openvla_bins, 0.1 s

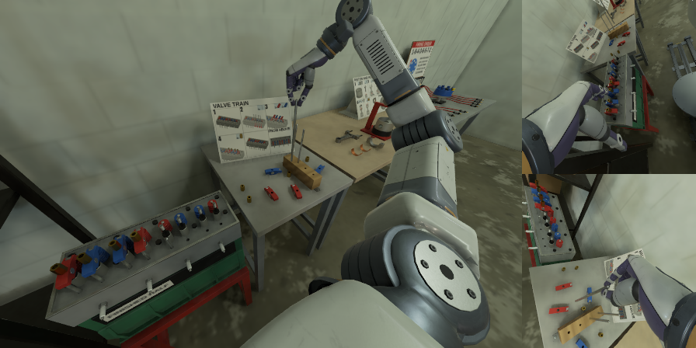R 109 -223 534, 1 76 65, -96 -18 22, 0, tips 15 38 124, 16 56 126, 7 44 64, -10 42 57, -22 41 52. L -449 171 156, 0 76 65, -50 56 -66, 96, tips 15 12 123, 21 -106 124, 4 -106 125, -13 -107 122, -28 -104 102. Base. Head -40 40. Camera 551, 0 -76 -65

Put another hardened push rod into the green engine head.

113 136 119 128 121 121 0 128 128 128 128 128 128 128 128 128 128 128 128 128 128 128 128 128 128 128 128 128 255 128 128 128 128 128 128 128 128 128 128 128 128 128 128 128 128 128 128 128 128
